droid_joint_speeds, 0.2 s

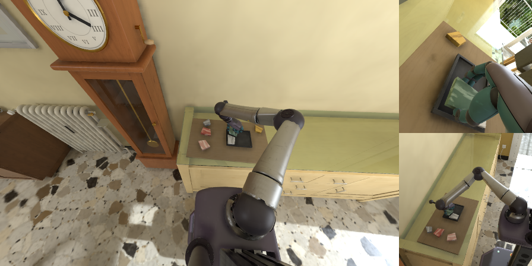R joints 29 79 62 82 86 -95 -33, 582 -51 69, 0 0 -100, -12 -99 0, 51, tips 15 14 124, 23 81 125, 6 80 125, -10 42 56, -22 42 51. Torso joints 847. Base. Camera 16 157 820, 58 3 -82, 5 -100 0

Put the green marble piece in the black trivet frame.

[-0.01, 0.04, -0.02, -0.01, -0.01, 0.04, 0.01, 0.62, 0.000, 0.000, 0.000, 0.000, 0.000, 0.000, 0.000, 0.000, 0.000, 0.000, 0.000, 0.000, 0.000, 0.000, 0.000, 0.000, 0.000, 0.000, 0.00]
